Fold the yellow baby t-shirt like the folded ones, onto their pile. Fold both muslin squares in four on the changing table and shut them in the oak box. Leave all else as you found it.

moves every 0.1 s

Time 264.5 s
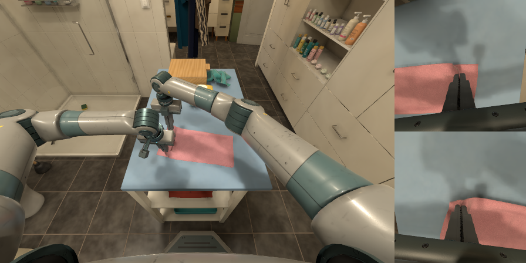C550 R462651379500600497600500490003e534584334 L460650348503597526400500509002e375580317 E500550

R496507498 L493509505495503501500
R494510497 L489513508493504501500
R493511497 L489513508493504501500
R495510497 L492511505
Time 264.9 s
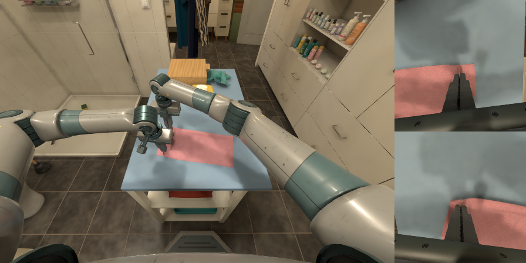C550 R460654379500600497600500490003e531585334 L457654350502598520401500512002e373580316 E500550

R497509498 L496509502
R499508499 L500507500
R499507499 L501507499500501500510
R500505499 L499506499500501500508
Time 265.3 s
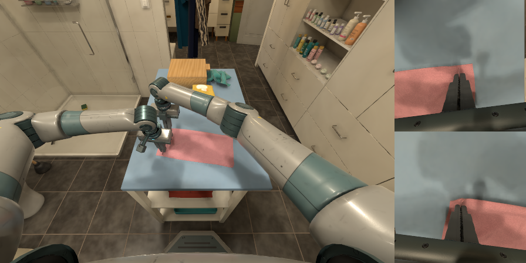C550 R459657379500600497600500490003e529587333 L456657351502598518401500514010e373581315 E500550

R500502499 L497504499500500500508
L495499500
L495498500500500500515
L495498500
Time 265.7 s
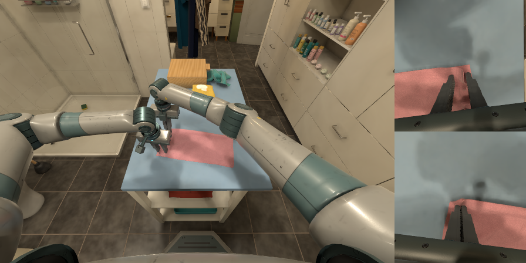C550 R459658379500600497600500490003e529587332 L454658351503598518401500514026e372581314 E500550

L496498500
hold
hold
L500499499
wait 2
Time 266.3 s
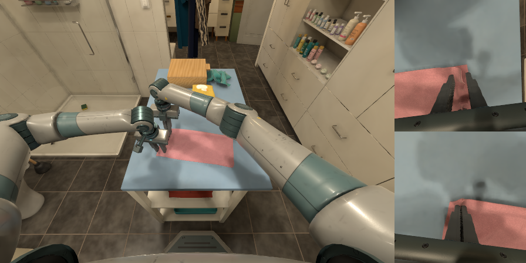C550 R459658379500600497600500490003e529587332 L453658351503598517401500515026e371581313 E500550

L503500498500500498506
L506500497499500496500e497499498
L506501497
L504502497
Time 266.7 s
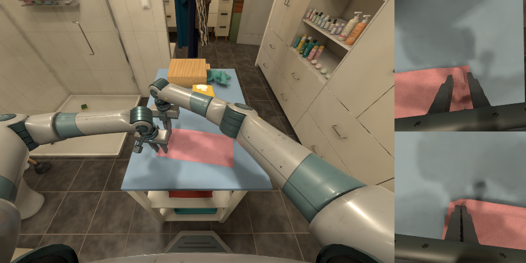C550 R459658379500600497600500490003e529587332 L454658351506598517401503515032e370581313 E500550

L502504498
L501504498
L501503499
hold
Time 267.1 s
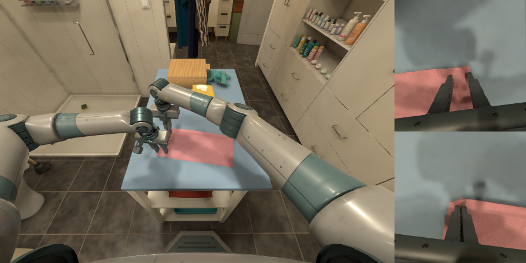C550 R459658379500600497600500490003e529587333 L454659351506598517401504515032e370581313 E500550

hold
hold
L501502499500501500497
L502502499500501499494
L503502499
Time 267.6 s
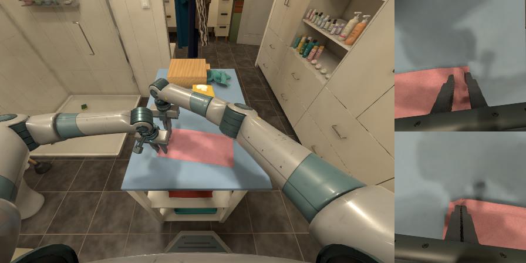C550 R459658379500600497600500490003e529587333 L454659351506598517401503515027e370581313 E500550

L503502499500500499497
L503502498
L503502498500500499497
L504502498
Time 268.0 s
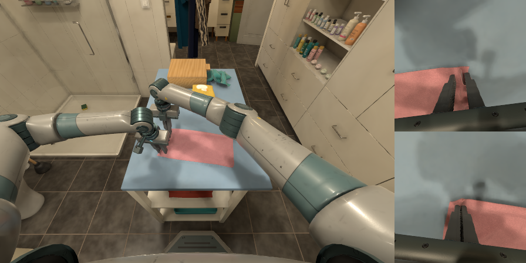C550 R459658379500600497600500490003e529587333 L454659351507598517401504515021e371581313 E500550

L503502498500500499497
L503503498
L503503498500500500497
L504503498
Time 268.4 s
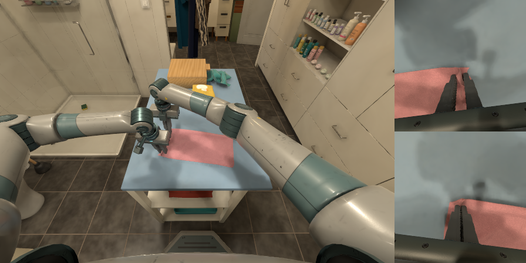C550 R459658379500600497600500490003e529587333 L455659351507598517401505515016e371581313 E500550

L504503498500500500497
L503503498500500499500
L503502498
hold
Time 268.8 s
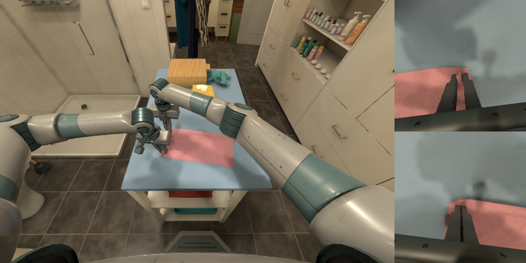C550 R459658379500600497600500490003e529587333 L456659350508598517401505515014e371582313 E500550

hold
hold
L502503499500500500497
L503503498500500500495
hold
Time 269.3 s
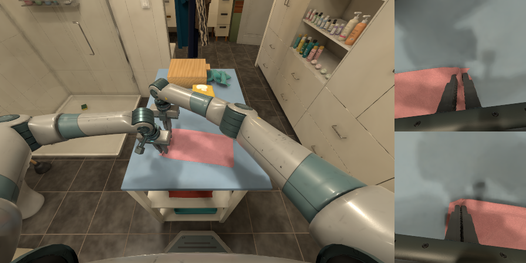C550 R459658379500600497600500490003e529587333 L456659351508598517401505515014e371582313 E500550

L503502498
L503502498
L503502498499500500495
L503502498
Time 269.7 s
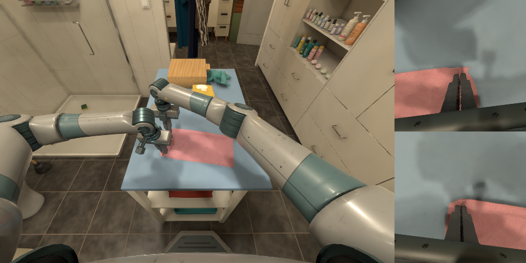C550 R459658379500600497600500490003e529587333 L457659350508598517401505515004e372582314 E500550

hold
L502502498
hold
L502501498
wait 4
R503492499 L504494498500500502500
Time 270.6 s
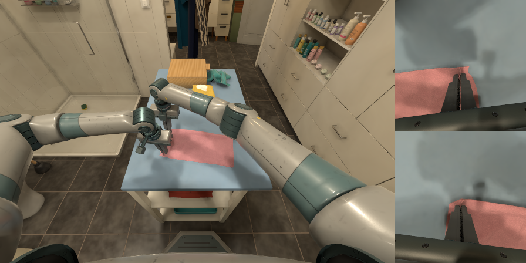C550 R459658379500600497600500490003e529587333 L457659350508598517401505515004e372582314 E500550

R506486498 L506486498500499503500
R508480498 L508479497501499505500
R509480498e506496503 L508477498501499505500
R506485499 L506483497
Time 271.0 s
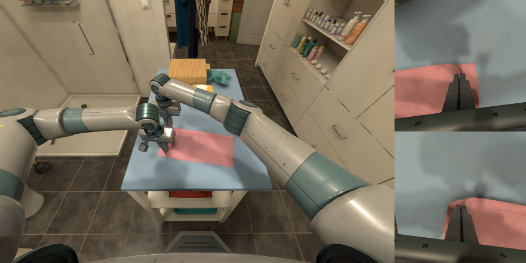C550 R461653379500600497600500490003e532585334 L459654350504598517401501514002e375580317 E500550

hold
hold
R501499498
hold
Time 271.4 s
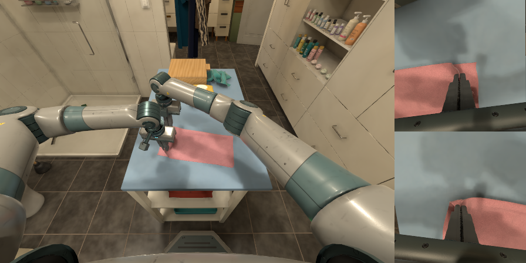C550 R461651379500600497600500490003e533585334 L460652349503598517401500514002e376579318 E500550

hold
hold
R501499499
hold
R500500499 L499501500
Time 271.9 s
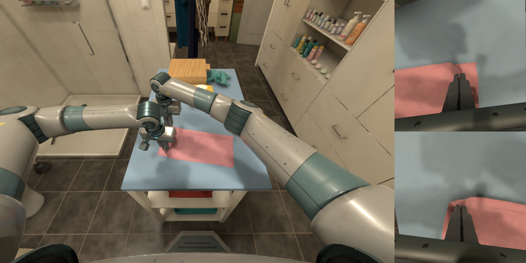C550 R461652378500600497600500490003e533586334 L460652349502598517401500514002e376579318 E500550

R500501499 L495505501
R500502499 L491508501
R500502499 L489510501
R500502499 L489511501
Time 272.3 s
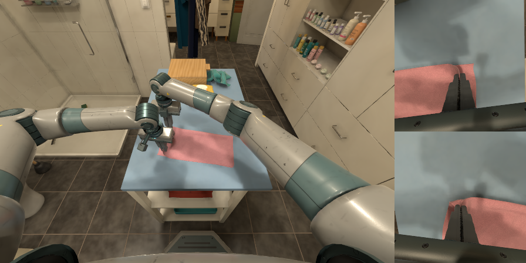C550 R461652379500600497600500490003e532586334 L457654350502598517401500514002e374580316 E500550

L491512501
L493510501500500500509
L495505501
L497500500500500500511
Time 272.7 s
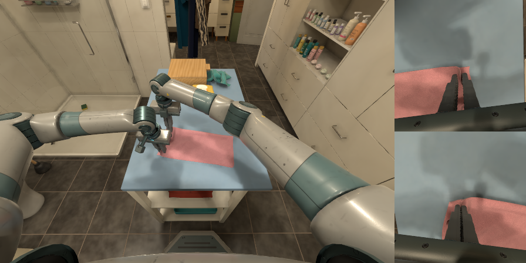C550 R461653379500600497600500490003e532586334 L455658351503598517401500514011e372581314 E500550

L498497500
R501497498 L498489500501501497508
R502495498 L496475500501502491500e479484487
R503492497 L494470501500502486500e468484477
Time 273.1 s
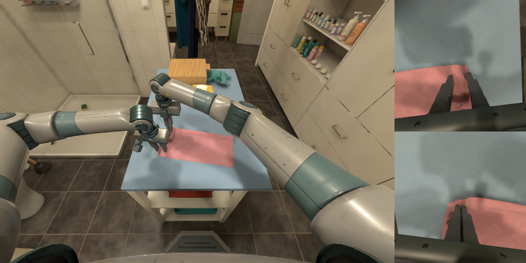C550 R461653378500600497600500490003e532586334 L453656351504598518401502515030e369579312 E500550

R503491497 L491476501498502483500e465487471
R504491497 L490487502497502482504
R504491497 L489494503497502482500
R504491497 L489496503498502482500
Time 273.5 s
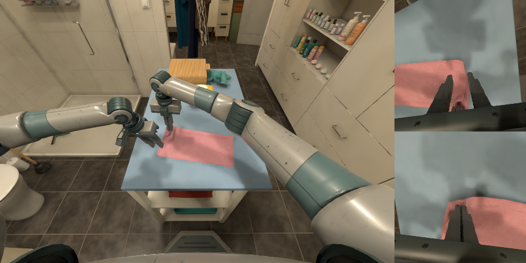C550 R462650378500600497600500490003e534585334 L450649352526595515404524517034e358576302 E500550

R504491497 L489496503498502482500
R504491497 L488495503498502482504
R503491497 L488495503497502482500
R503491497 L488494503497502482500
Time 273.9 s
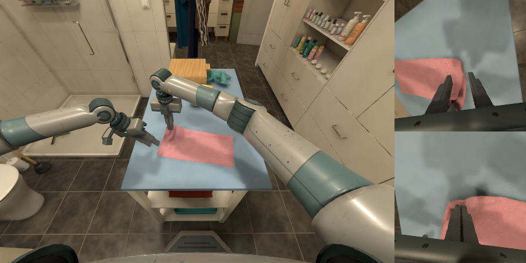C550 R463647377500600497600500490003e536584335 L446648353546588511412544519038e350576292 E500550

R503491497 L488495503497501482500
R504491497 L490496503497501483503
R504491497 L492500504497500483500
R504492497 L495503504496500484500
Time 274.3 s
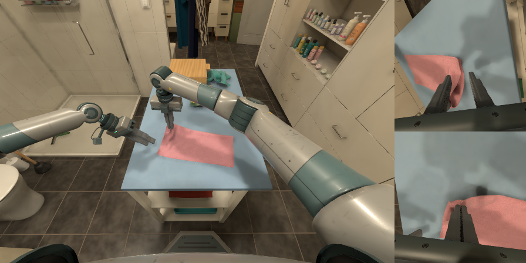C550 R464644377500600497600500490003e537583336 L442647355563577507423561518041e347578285 E500550

R503492497 L495505505496500484500
R503492497 L495505505496500484503
R503492496 L495505505496500484500
R503492496 L496505504496499483500
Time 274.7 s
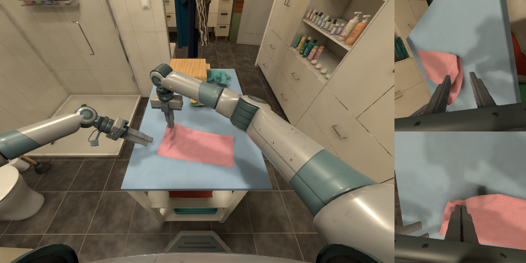C550 R464642376500600497600500490003e539582336 L440649357577564504436576514044e347584282 E500550

R503492496 L496505504495499484500
R503493497 L497504503496499486500e508517502
L498501502498500492500e506510503
hold
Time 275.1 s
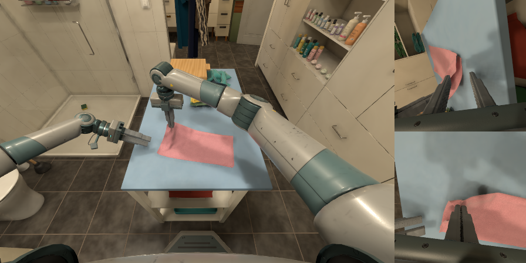C550 R465640375500600497600500490003e540582336 L438650358586550502450586510044e349590282 E500550

hold
hold
hold
hold
R501497499 L505498505504503500505
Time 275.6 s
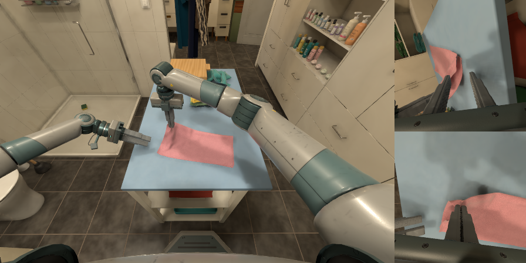C550 R465640375500600497600500490003e539582337 L438650358587550501450586510044e349590282 E500550

R501495499 L510497510509505500509
R502493499 L514496515513507500500
R502493500 L515496516514507501505
R502493499 L515495516514508501500
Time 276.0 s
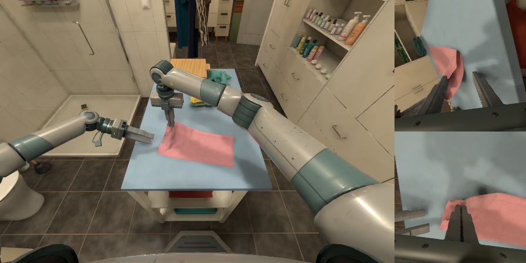C550 R465639376500600497600500490003e540581337 L441650362587550501451584524058e352592285 E500550

R502493499 L515495515514508501504
R502494499 L515496512513508500500
R502494500 L515499508513508500504
R502495499 L516501505513508500500
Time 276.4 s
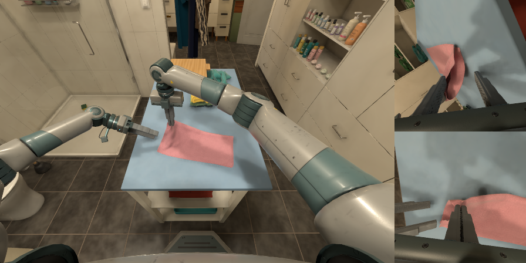C550 R465637376500600497600500490003e540580337 L446649367587550501454579539066e356594290 E500550

R502494499 L516501504514507500504
R502495499 L516501504514507500500e509505508
R502495499 L515500503513507500500
R502496499 L510500502509505500500
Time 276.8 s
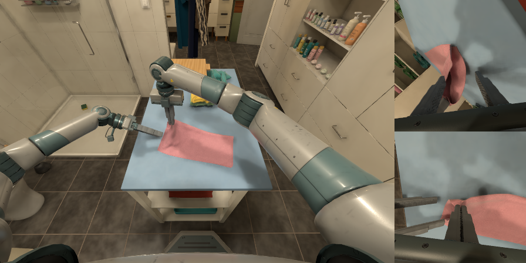C550 R466636376500600497600500490003e540579337 L451650369587550501459571557070e359596292 E500550

hold
hold
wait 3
L502499498
R502499499 L502498498
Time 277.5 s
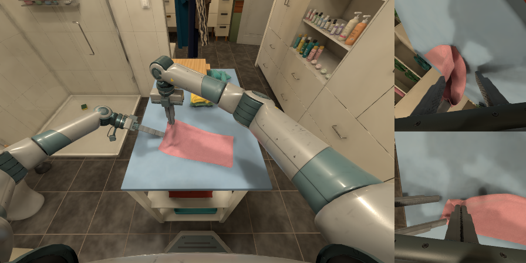C550 R466635376500600497600500490003e540579337 L452650369587550501460569561070e360597292 E500550

hold
hold
hold
L506497500501500501509
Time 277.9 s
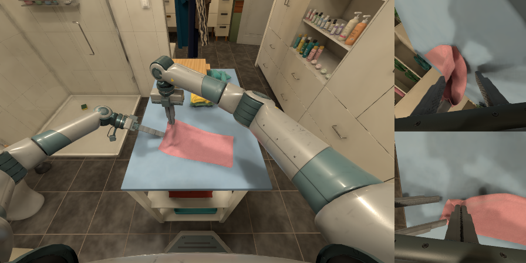C550 R466635376500600497600500490003e540579337 L453650369587550501460569561070e359597292 E500550

L510496502501500501518
L514495503
L516495503
L519496501
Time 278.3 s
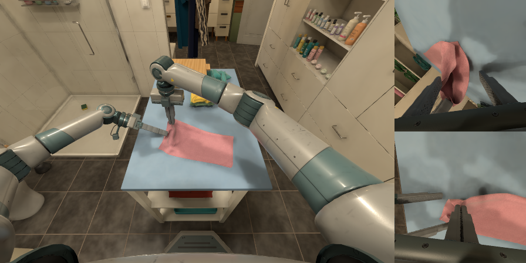C550 R466635376500600497600500490003e540579337 L457648370586550502459568561088e361597294 E500550

L523497500
L526498498
L525498498
L517498493498499500500
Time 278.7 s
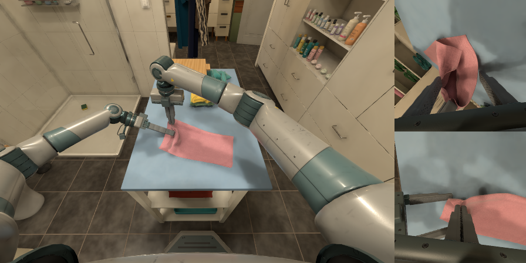C550 R466635376500600497600500490003e540579337 L465648370586550502459568561088e363598297 E500550

L508499489497498500496
L501499484495497500500
L499499483495497499490
R500500499 L498500484494497499500e492496494
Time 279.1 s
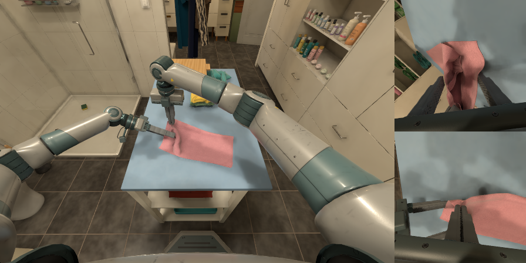C550 R466635376500600497600500490003e540579337 L465648366586550502458571557076e362598295 E500550

L498501485493496500497e493496495
R500502500 L496502487492496500500
L496501487491495500495
R500502500 L496502486491495500500
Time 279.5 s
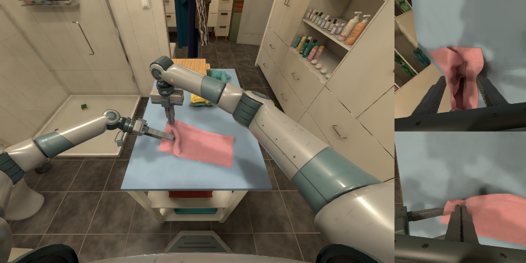C550 R466636376500600497600500490003e540579337 L464649361587550501455576547068e359596292 E500550

R500502500 L496501486492495500500
L497501490494497500500
R501500499
L501499498
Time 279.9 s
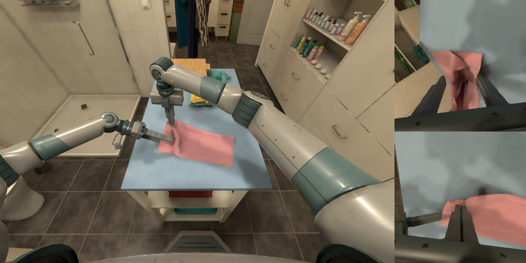C550 R465636377500600497600500490003e539580337 L463649359587550501454579540068e357595290 E500550

hold
hold
R499503499 L499499493497498500497
R497508500 L497499487494496500500
R496512501 L495500482491495500496
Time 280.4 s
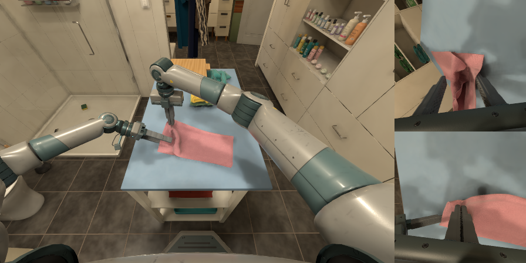C550 R465638377500600496600500490003e539580337 L462649357587550501453580537065e356595289 E500550

R495513502 L494500480490494500497
R495515503 L493500480490494500500
R494518503 L491500480491494500500
R494520503 L490500480491495500500
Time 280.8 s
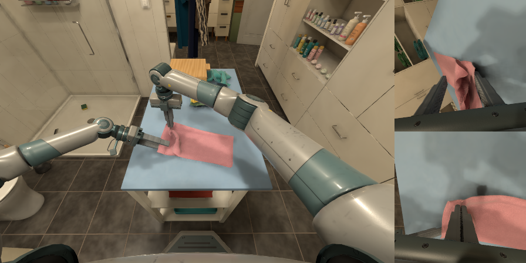C550 R463642378500600496600500490003e536582336 L460650352587550502451584525062e352593284 E500550

R493521502 L489500480491496500495
R494520502 L485499481493497500500
R495520502 L481498481494497500500e487489484
R496519501 L478497481496498500500
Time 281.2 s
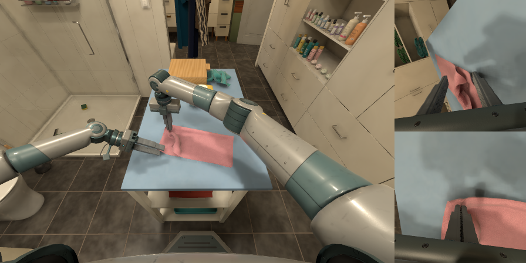C550 R461650379500600496600500490003e532584334 L455650344587550501450586514057e348590278 E500550

R496517500 L478497483497498501496
R497513500 L483493489500499506500
R499507500 L488488497503499513500
R500503499 L492484503506500518500
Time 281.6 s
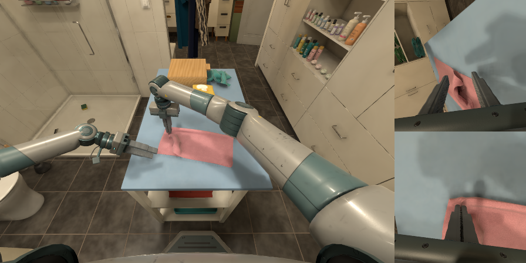C550 R459656380500600497600500490003e530586333 L448648341584555502445583512053e344584274 E500550

R501502499 L493483505507500520497
R501502498 L493482505507501520500
L493483505507500520500
R500501498 L501488505506500519500
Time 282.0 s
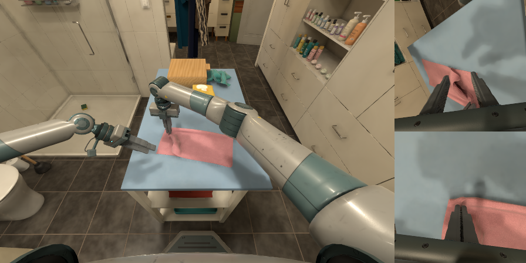C550 R459657380500600497600500490003e529586333 L445643342569572507428567518050e342576277 E500550

L510494505506499519500
R501500499 L518498505505498519500
L520499505505498519500e521496539
L520499505505497518500
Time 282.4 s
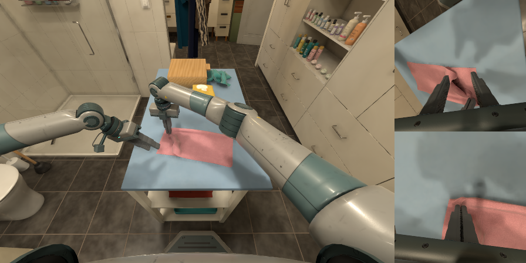C550 R459657380500600497600500490003e529586333 L450641344551585513415548520050e347574287 E500550

R501499499 L519498505505498518497
L518498505504497518500
R501500498 L518499505504498519500
L518503506503497519500
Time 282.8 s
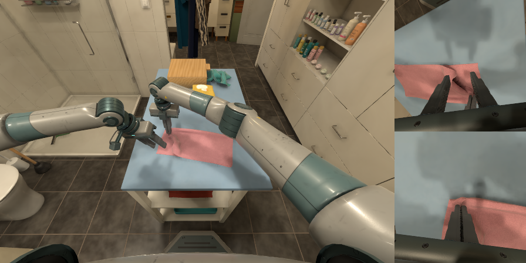C550 R459657380500600497600500490003e529587333 L455641346534592518407530520047e356573301 E500550

L518507508502497519500
L517510510500496519500
L516510510500496518500
L512507506500497513500
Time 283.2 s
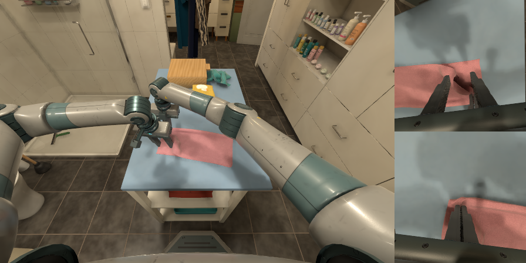C550 R459658379500600497600500490003e529587332 L460644349512597521402509517047e372574316 E500550

hold
hold
L500499499
hold
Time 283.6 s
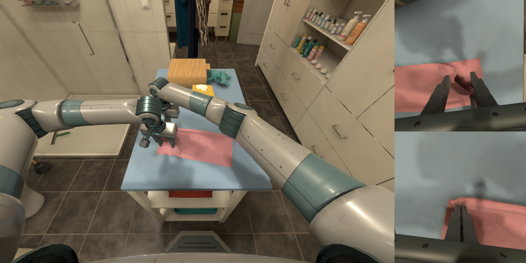C550 R459658379500600497600500490003e529587332 L462645351503598521401500515047e377575320 E500550

hold
R502498500500500500510 L501498500500500501503
R501497499500500500520 L500497501500500501505
R501496499 L499497501
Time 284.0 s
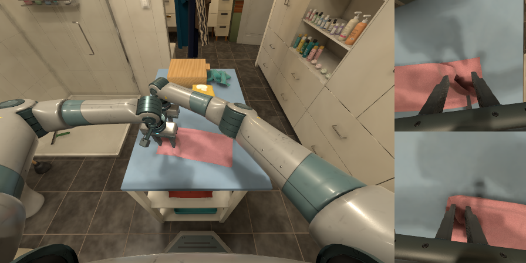C550 R459657379500600497600500490023e529586332 L462645351503598521401500515052e377574320 E500550

R501493498 L498496502500500499511
R505482498503503502500 L494493502497500496500
R509469498506506503500 L491489503495501492512
R512459498508508504500 L488486503493502489500
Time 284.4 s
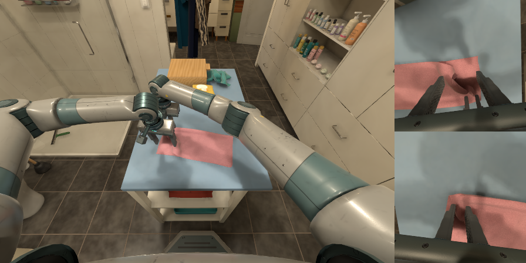C550 R460653379499600499599501488023e533586334 L460643352506598518401504515075e374573318 E500550

R512457497508508504500e530495508 L489485503492502489500
R509469497505506503500 L491489502494502492500
L496494501497501496500
hold
